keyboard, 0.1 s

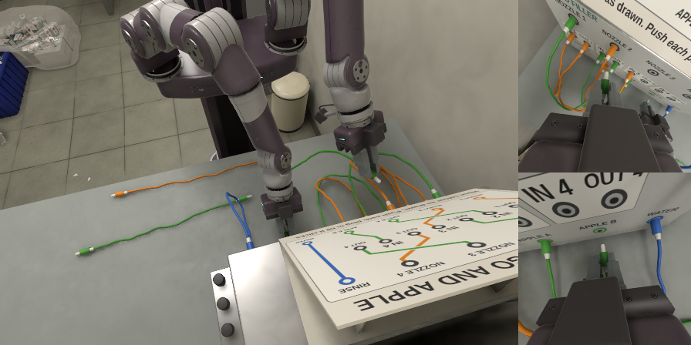R 47 717 216, 14 82 -56, -97 -1 -25, 14. L 224 529 303, 35 82 -45, -79 1 -61, 14. Base. Camera 1625, -3 87 49, 100 4 0

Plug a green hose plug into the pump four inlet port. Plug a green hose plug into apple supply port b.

R> d1 s1 x14 L> x14
